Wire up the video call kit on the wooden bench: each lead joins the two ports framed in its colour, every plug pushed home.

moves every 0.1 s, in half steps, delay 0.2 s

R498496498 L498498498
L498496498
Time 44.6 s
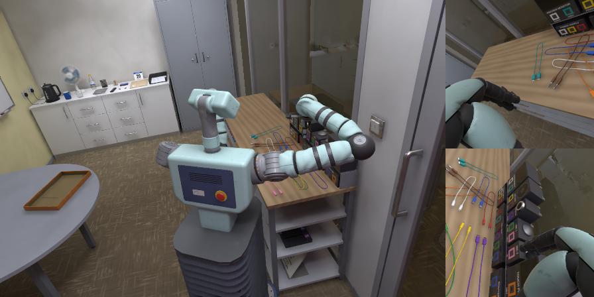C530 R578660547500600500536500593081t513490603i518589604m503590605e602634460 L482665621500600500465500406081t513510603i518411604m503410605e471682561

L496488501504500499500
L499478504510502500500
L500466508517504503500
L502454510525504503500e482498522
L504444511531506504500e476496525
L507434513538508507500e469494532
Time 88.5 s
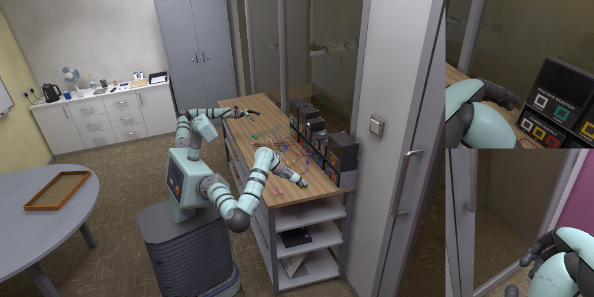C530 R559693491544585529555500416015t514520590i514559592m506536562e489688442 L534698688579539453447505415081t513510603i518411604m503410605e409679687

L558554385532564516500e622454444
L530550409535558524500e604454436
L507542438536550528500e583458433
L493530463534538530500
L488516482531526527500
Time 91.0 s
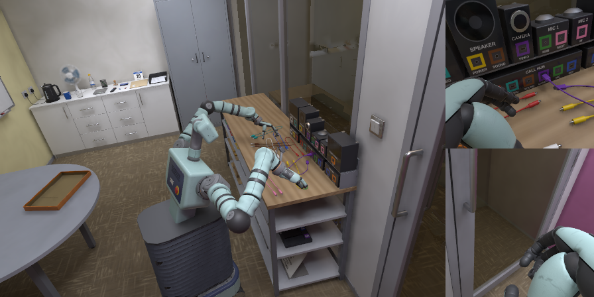C530 R559693491544585529555501416015t514520590i514559592m506536562e489689442 L548718655510582443402500482077t513510603i516411604m503431602e453658663

hold
Lm500502493
Lm500500495
L496504501t500497501i500504501
L496530501t500495501i500505501
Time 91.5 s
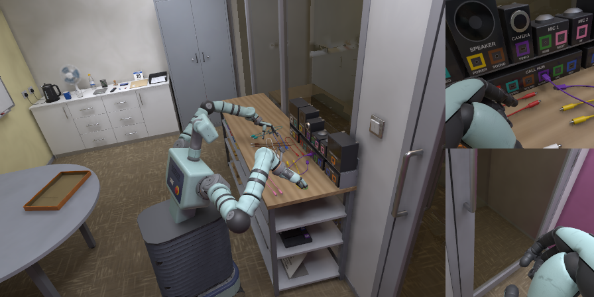C530 R559693491544585529555501416015t514520590i514559592m506536562e489689442 L548718655510582443402500482060t513511603i513412604m505464565e453658663

L496558501i500505500
L498580500t500495500
L498586500t500491502i500504501m500500499
L496568501t500499500i500493498m500501500
L496544501t500495501i500499500m500501500
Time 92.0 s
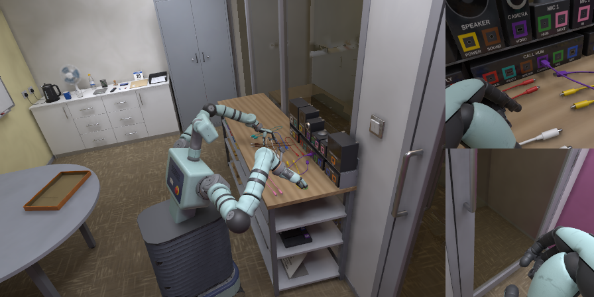C530 R559693491544585529555501416015t514520590i514559592m506536562e489689442 L548733655510581443402500482049t513504604i513422607m505463563e455664666

L496518501t501479500i501516501m500500498
L496502499t502461496i502536498m500500497
Lt500507499i500490498m500500499
Lt499516499i499482498m500500502
Lt499530499i499473497
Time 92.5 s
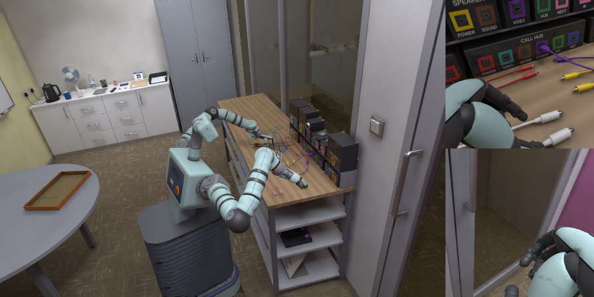C530 R559693491544585529555501416015t514520590i514559592m506536562e489689442 L548742655510582443402500482010t514477605i514444608m505464560e457671669

hold
Li500492498
hold
hold
hold
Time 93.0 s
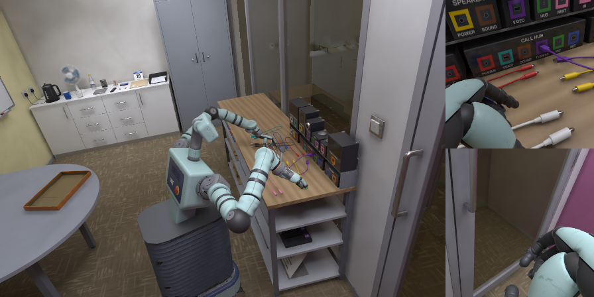C530 R559693491544585529555501416015t514520590i514559592m506536562e489689442 L548742655510582443402500482056t513508604i513414605m505464562e457671669

L495498495498500502500t500495500i500504500
L494500489497500507500t500494499i500505500
L493502483498500509500t500494498i500505498
L492504479500498508500t500495494i500505494
L492504479500498508500t500485500i500515501m500500499
L490504481498500511500t500501499i500500498m500499500
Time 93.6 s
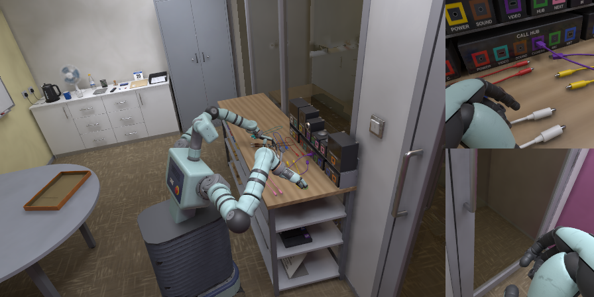C530 R559693491544585529555501416015t514520590i514559592m506536562e489689442 L547743652506581442402495482046t513501603i513420604m505464562e458670667

L490506481498500511500t500498498i500501499m500499500
L492506481498498509500t501482496i501517496m500500499
L493510483498498509500t500502498i500498498m500501500
L493514485499500506500t500495500i500505500m500501499
L496518491t501486498i501513497m500500497
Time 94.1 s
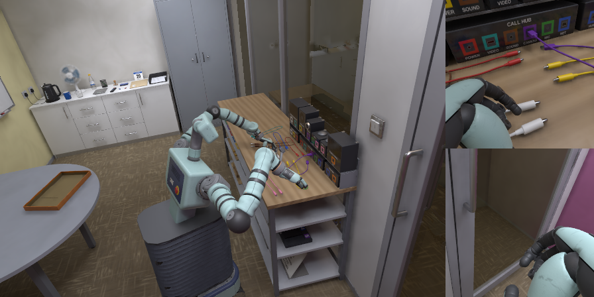C530 R559693491544585529555501416015t514520590i514559592m506536562e489689442 L545745647500580440403486481025t513487601i513435601m505463562e461667663

L497520494t500505500i500496500m500500501
L491514498t500498500i500502499m500500499
L483510497498500502500t500507496i499492496m500500502
L483512497t500499490i499495490
L490508500t499506492i498487491
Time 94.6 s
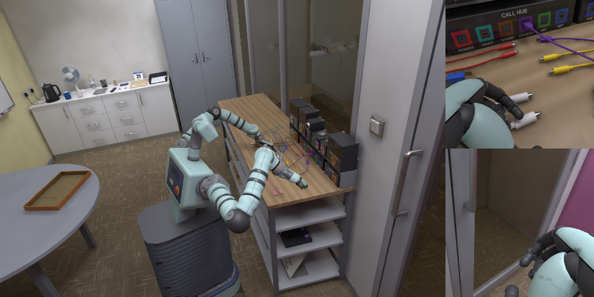C530 R559693491544585529555501416015t514520590i514559592m506536562e489688442 L544749644498580440403484481022t513487601i514440599m505464561e462669663

Lt499510501i498481501
L494498501500500500500t498510505i498481506
Lt500506505i499484508
Lt500503502i500497505
Li501505503
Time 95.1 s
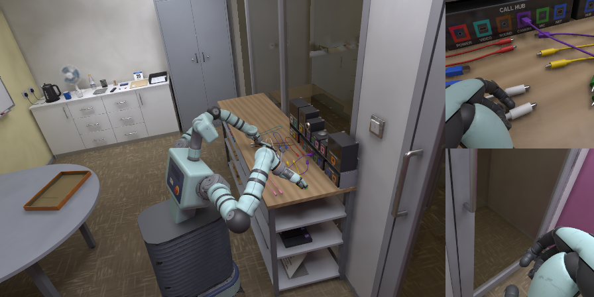C530 R559693491544585529555501416015t514520590i514559592m506536562e489689442 L542750644498580440403483481040t512495597i512422594m505464562e461669663

Lt500498498i500511498
L498498500t500495494i500511495
L500496500502500498500i500507494
L502496500501498496500t500496495i500505495
L502496502t500497497i500505498
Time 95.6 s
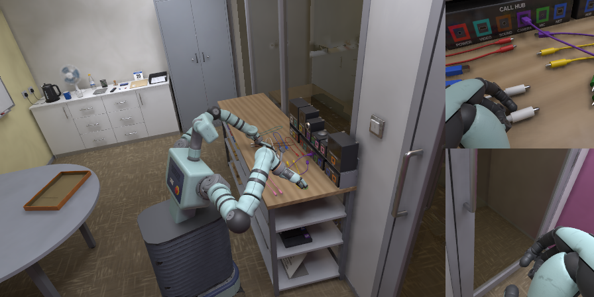C530 R559693491544585529555501416015t514520590i514559592m506536562e489689442 L543750644498580440403483481036t512494595i513428595m505464562e461669663

L502498502501498496500t501495497i501505499
L504498499i501505500
L504498499501498496500t501497499i501505500
L504500501501498494500t500495500i500505500
L504500501501498494500t500496500i500505500
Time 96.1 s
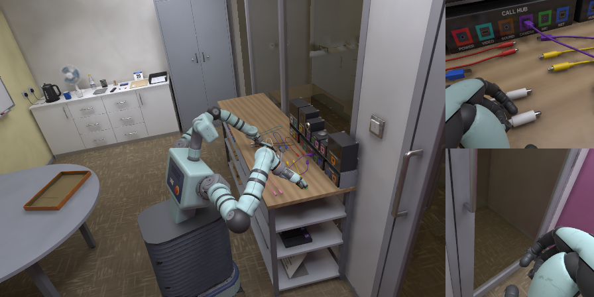C530 R559693491544585529555501416015t514520590i514559592m506536562e489689442 L544750644501581441403487479026t513488590i514435592m505464562e461669664

L504500501501498494500i500505500
L504502501t501498500i501505500
L504502501501498496500t501498500i501505500
L506502499501498494500t501497500i501505500
L506502501501498494500t500496500i500505500
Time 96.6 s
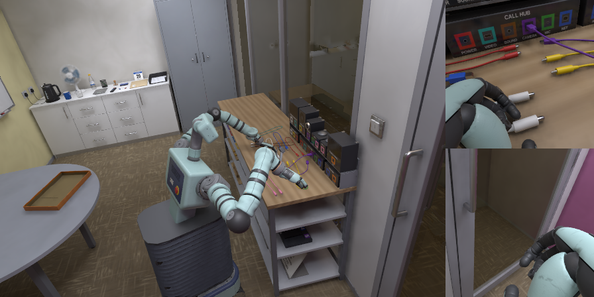C530 R559693491544585529555501416015t514520590i514559592m506536562e489689442 L546752644506581442403491478017t514483590i514443592m505464562e461672665

L506504501501498494500t500496500i500505500
L506504501501498494500t500496500i500505500
L506504501503498493500t501496500i501505500
L504504501503498493500t501496500i501505500
L502500500t500496500i500505500
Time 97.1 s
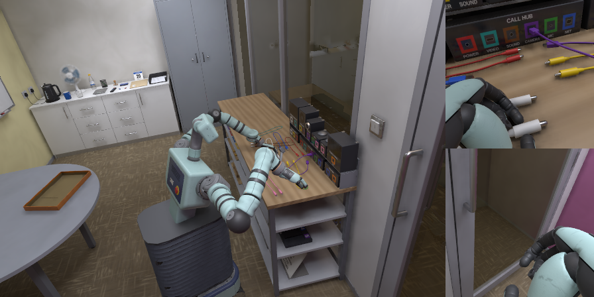C530 R559693491544585529555501416015t514520590i514559592m506536562e489689442 L549753644512581443403497476008t514478590i515450592m505464562e461675667

Lt500496500i501505500
Lt500496498i501504497
Lt501487493i503512491m500500498
Lt502480487i504518484m500500497
Lt503478486i505519484
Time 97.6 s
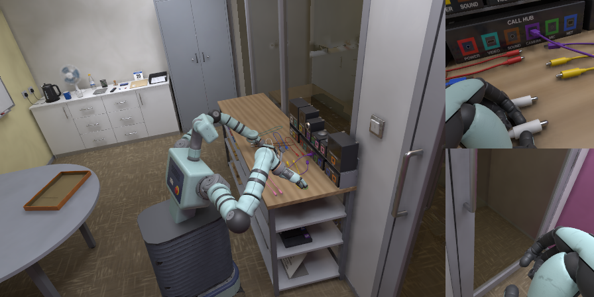C530 R559693491544585529555501416015t514520590i514559592m506536562e489689442 L550754644514582444403500475003t515474591i516455592m505464562e461677668

Lt502482490i504516488m500500497
Lt501487493i503513491
Lt501491496i502509494m500500497
hold
Lm500500497
hold
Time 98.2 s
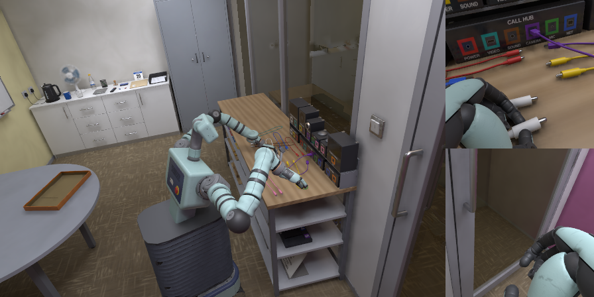C530 R559693491544585529555501416015t514520590i514559592m506536562e489689442 L550754644514582444403500475002t515473590i516455592m505463557e461677668

L498496500
L496488501m500499498
L494478503500498498500
L487466507
L480456510
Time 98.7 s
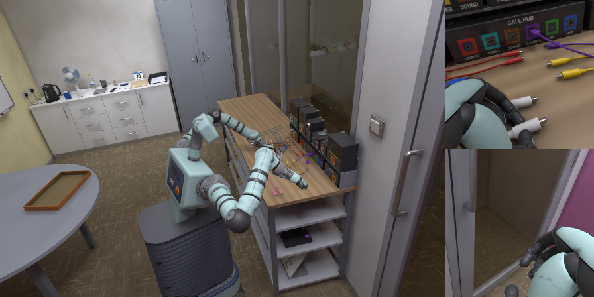C530 R559693491544585529555501416015t514520590i514559592m506536562e489689442 L550753644514582444403500475002t515473590i516455591m505463554e460676668

L478452510
L480454510
L487472507
L494490503
hold
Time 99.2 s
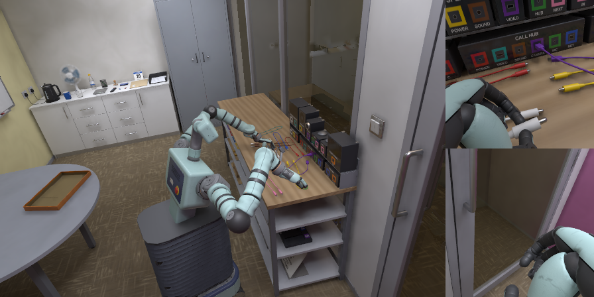C530 R559693491544585529555501416015t514520590i514559592m506536562e489689442 L546743647515581444403500474002t515473590i516455591m505462553e455667668

hold
hold
hold
L483496505500516500500e500504502
L467496510500530500500
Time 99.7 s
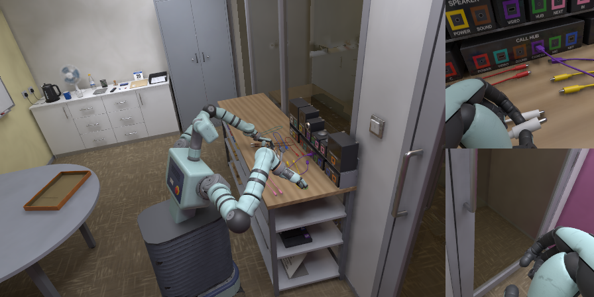C530 R559693491544585529555501416015t514520590i514559592m506536562e489689442 L546742647515581444403500474002t515473590i516455591m505462553e454667668

L456496514498540500500
L448498518498548500500t501490494i502510493
L451500521500550500500t501487493i503512491
L455502523500550500500t501485492i503514490
L460504526500548500500t502483490i504516488
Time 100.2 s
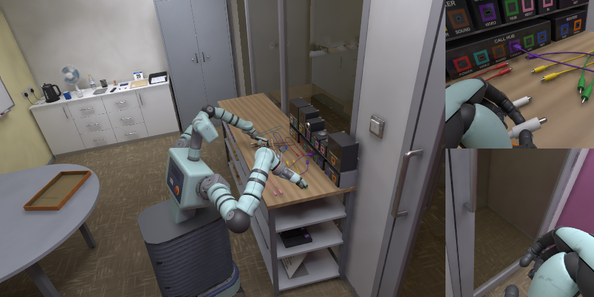C530 R559693491544585529555501417015t514520590i514559592m506536562e489689442 L536742650498581442400500503002t515473590i516455591m505462553e451669672

L464506527500546500500t502481489i504517486
L469506528500546502500t503479487i505519484
L471506528500546502500
L468506526500544500500t503477485i505522483
L468508526500544500500
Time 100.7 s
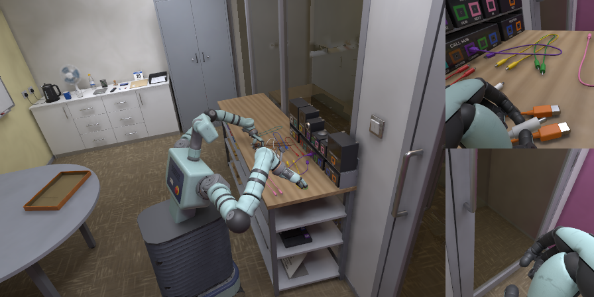C530 R559693491544585529555501417015t514520590i514559592m506536562e489689442 L526744657473581449412500547002t515473590i516455591m505462553e454678674

L474516521500538500500
L480526514500528502500
L487528508500514502500t503478486i505520483
L494524501t502482490i504517487m500499499
L495518497t501486492i503514490m500499498
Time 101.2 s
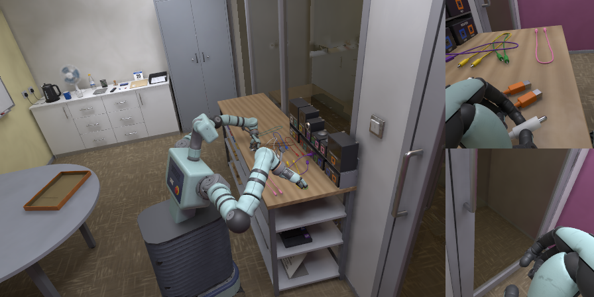C530 R559693491544585529555501416015t514520590i514559592m506536562e489689442 L519748665456581462434500575002t515473591i516455592m505462553e461690672

L498512498500500500500t501489494i503512492m500500499
hold
L496500499m500500501
hold
hold
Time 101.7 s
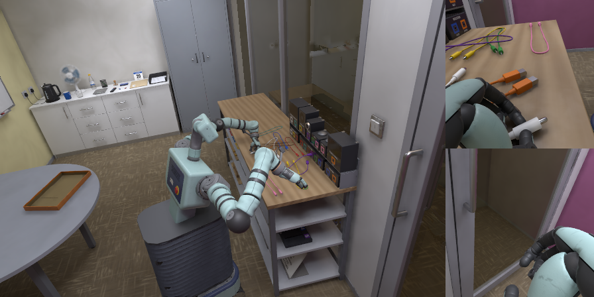C530 R559693491544585529555501416015t514520590i514559592m506536562e489689442 L518753665455581463436500577002t515474591i516455592m505462552e463694672

hold
hold
Lt501491496i502509495
L498496498t500497499i500503499
Lt500501500i500499500
L496496499t500501500
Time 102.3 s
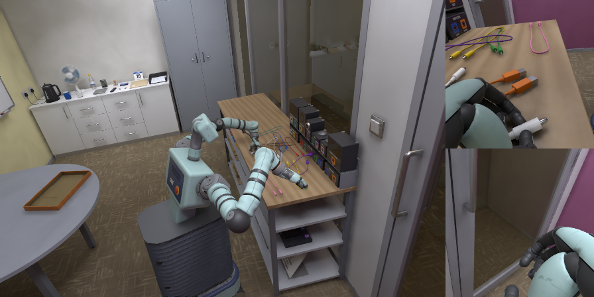C530 R559693491544585529555501416015t514520590i514559592m506536562e489689442 L518753665455581463436500576003t515474591i516455592m505462552e463694672

Lt500502499i500498499
Lt500503499i500498499
Lt500506500i499493499m500501501
Lt499510501i498487499m500501505
Lt497512501i498483500m500502506
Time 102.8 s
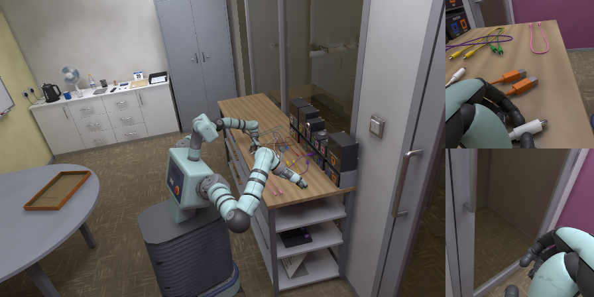C530 R559693491544585529555501416015t514520590i514559592m506536562e489689442 L518753665455581463436500576008t515477590i515452592m505462552e463694672

Lt498514505i498483501m500501506
Lt499514510i499483508m500500505
Lt500515512i499483513m500500504
Lt498517508i500490511
Lt499511503i500491505
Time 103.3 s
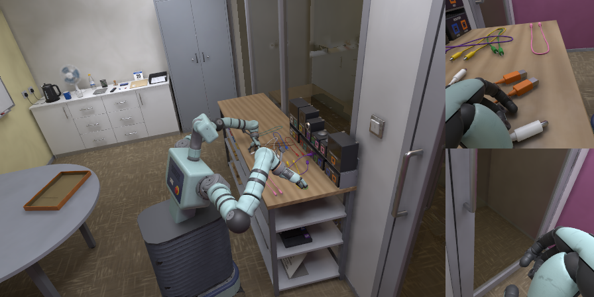C530 R559693491544585529555501416015t514520590i514559592m506536562e489688442 L518753665455581463436500576033t514492596i513430595m505464560e463693672

Lt498505500i499493501
L496512499t498497500
L495508497t497493501i497504500
Lt497479502i498520500m500500498
L496504499t498463501i499536497m500500497
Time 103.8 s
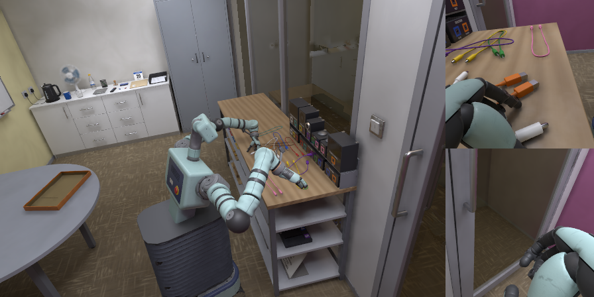C530 R559693491544585529555501417015t514520590i514559592m506536562e490688442 L518752665456581462435501576054t516508604i516418606m505464562e463694672

L494494499t499457497i501542493
L494484501t498473497i500527496m500500497
L498468502t496526498i498471501m500500503
L500454500t497539498i497458501
L502456477500496498500t498531498i498469499
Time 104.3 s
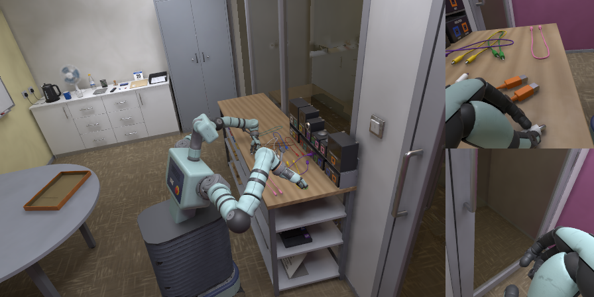C530 R559693491544585529555501416015t514520590i514559592m506536562e489689442 L519749665455581462436500577000t515470604i515454603m505464559e462692672

L504466455500492498500t499510498i499491498
L501482451500492500500
L496494460500494500500
L496498478i500501500
hold
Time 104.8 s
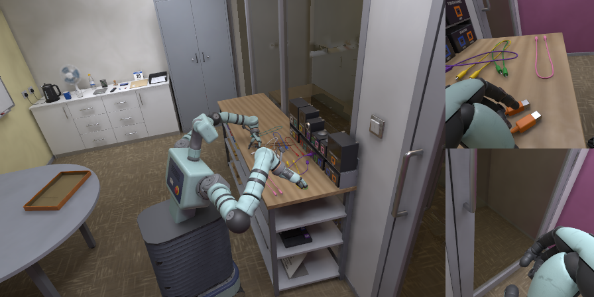C530 R559693491544585529555501416015t514520590i514559592m506536562e489689442 L520741656457581461432500573051t512504604i512417605m505464562e459683672

hold
B501499500
B507494500
L498498498 B519485500
L504500497500500500500 B529477500
B532474500
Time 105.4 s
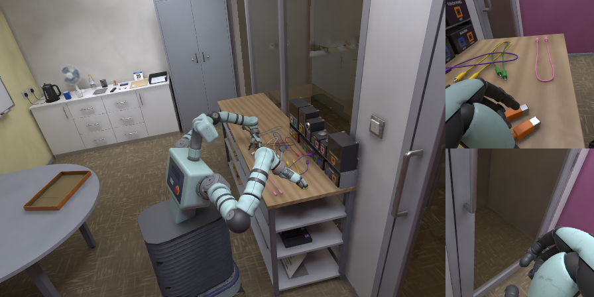C530 R559692491544585529555500416015t514520590i514559592m506536562e491688442 L520741655458582460431500573050t512503604i512418605m505464562e460681672

B528477500
B518486500
hold
hold
hold
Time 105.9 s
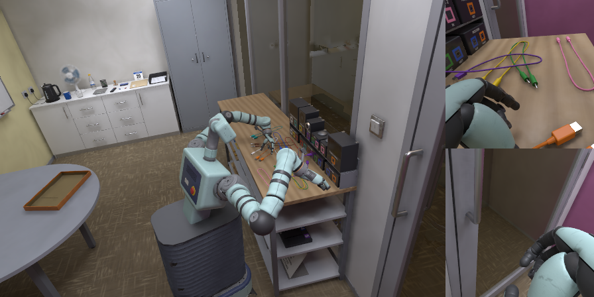C530 R580694487543585529555501417015t514520590i514559592m506536562e509689438 L540742651457581460431500573050t512503604i512418605m505464562e477681668

L504502497
hold
hold
hold
hold
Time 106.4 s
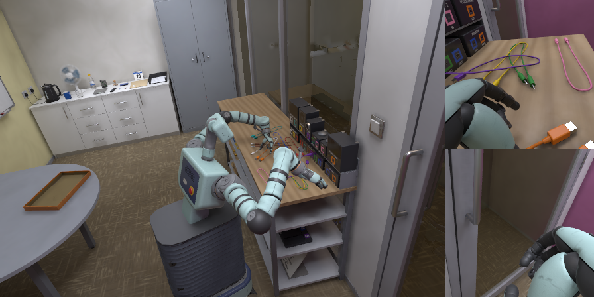C530 R578693487543585529555501417015t514520590i514559592m506536562e509688438 L539742651458581460431500573050t512503604i512418605m505464562e478681668

hold
hold
L497502482495500497500
L491508465492498491500
L488512456490498490500
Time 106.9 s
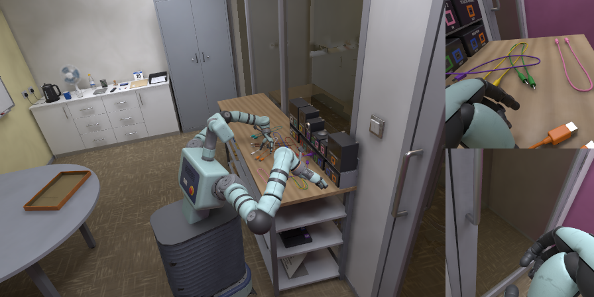C530 R578693487544585529555501417015t514520590i514559592m506536562e509689438 L539741651458581460431500573050t512503604i512418605m505464562e478681668

L488516456488498490500
L492522467490498492500
L493522485
L490518500
L485514509
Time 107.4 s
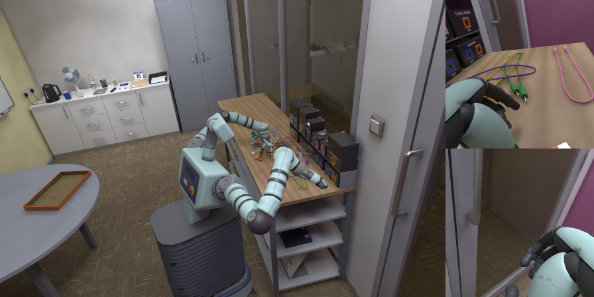C530 R578693487544585529555501417015t514520590i514559592m506536562e509689438 L538746640465581452431512571050t512503604i512418605m505464562e474681671

L481506518
L480500522
L483498517
L486498513t499500500
hold
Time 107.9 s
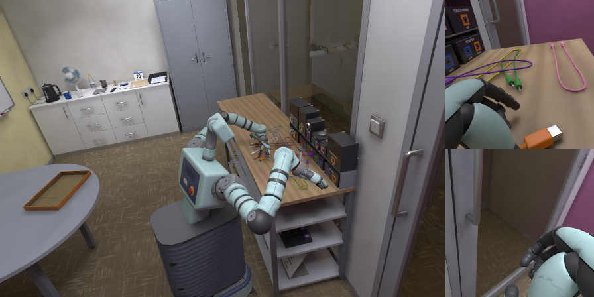C530 R578693487544585529555501417015t514520590i514559592m506536562e509688438 L534750643466581452431513571049t513503604i512418605m505464562e472682673

hold
Lt499501500
hold
Lt499500499i500502498
Lt499496495i500505494
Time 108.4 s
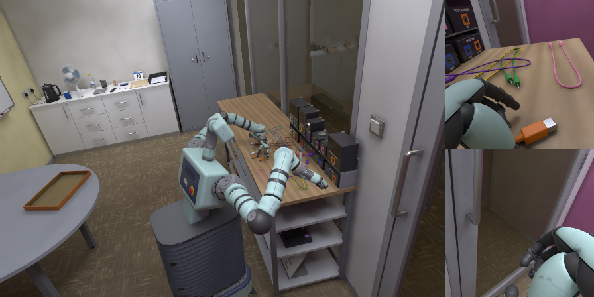C530 R578693487544585529555501416015t514520590i514559592m506536562e509688438 L533750645466581452431512571049t513502604i512418605m505464562e471682673

Lt499495494i500505494
L496498499502500500500t500496494i500504494
L496496499502500502500t500496494i500504494
L498496498t500495493i500504494
L498498498502500502500t500495494i500504495
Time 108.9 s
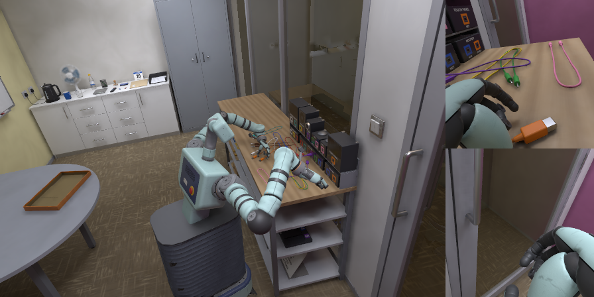C530 R578693487544585529555501417015t514520590i514559592m506536562e509689438 L533750645465581453431512571040t513497599i513425599m505464562e471682673

L498500498502500502500t500496496i500504497
L497500496502500502500t500495498i500505499
L497500496502500502500t500495499
L498500498502500502500i501505499
L496502499503500504500t501495500i501505500
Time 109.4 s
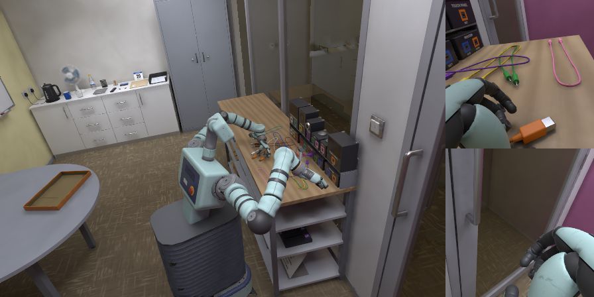C530 R578693487544585529555501416015t514520590i514559592m506536562e509689438 L533750644464581454430509571030t513490591i513432592m505464562e471681673

L496502499i501505500
L497502496502500502500i501505500
L497504496502500502500t500498500i500505500
L496504499503500504500i500505500
L496504499503500504500t500498499i500505500
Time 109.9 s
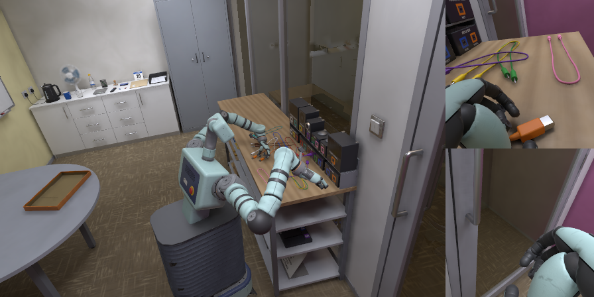C530 R578693487544585529555501416015t514520590i514559592m506536562e509689438 L532751644462581456430506571020t514484591i514440592m505464562e472681672

L497502496502500502500t501496499i501505500
L497504496504500501500t501496500i501505500
L497504496505500503500t501496500i501505500
L496504499t500496500i500505500
Lt500496500i500505500
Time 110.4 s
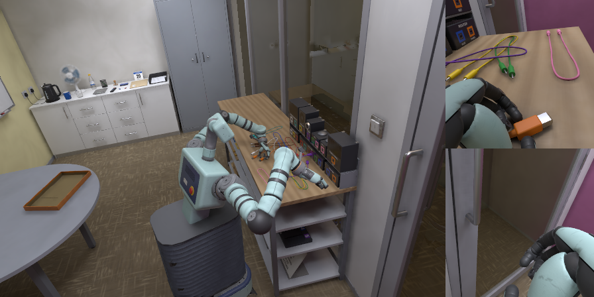C530 R578693487544585529555501416015t514520590i514559592m506536562e509689438 L532753643460581458430503571013t514480590i515446592m505464562e473681671

L498498500t500496500i500505500
Lt500495498i501506497
L498498498t502482490i504517487m500500498
Lt504472481i507524477m500500497
Lt503476485i506521481
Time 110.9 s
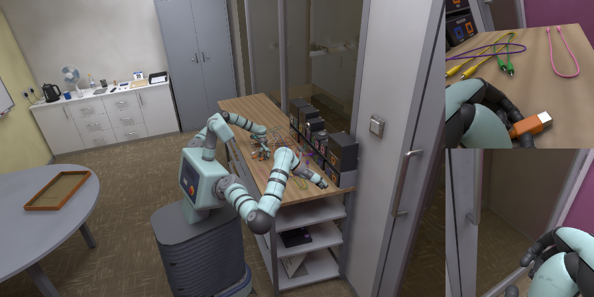C530 R578693487544585529555501416015t514520590i514559592m506536562e509688438 L532754643459581459430501572005t515476591i515452592m505464562e474681671

Lt502480488i505519485m500500497
Lt501484491i504515489m500500497
Lt500485491i503515489
Lm500500497
hold
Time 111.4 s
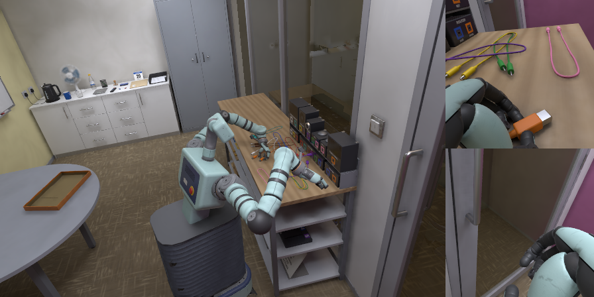C530 R578693487544585529555501417015t514520590i514559592m506536562e509688438 L532754643459581459430501572004t516475591i515452592m506464558e474681671

hold
Lt501486492m500500498
L498492500
L498484500502502502500
L500472502m500499499
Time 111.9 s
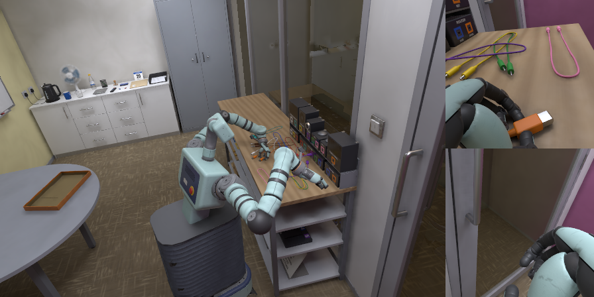C530 R578693487544585529555501417015t514520590i514559592m506536562e509689438 L532754643459581459430501572004t515474591i516452592m506464555e474681671

L503460506
L508454511
L510452512
L506462509
L500480502
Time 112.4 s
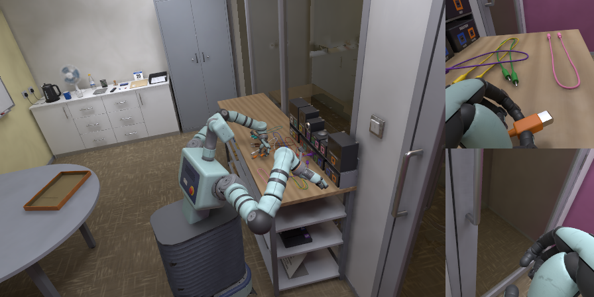C530 R578693487544585529555501416015t514520590i514559592m506536562e509688438 L533746644458582460431500572005t515474591i516452592m506463553e473677670

hold
hold
hold
hold
L515502481500490500500
L533508459500480500500
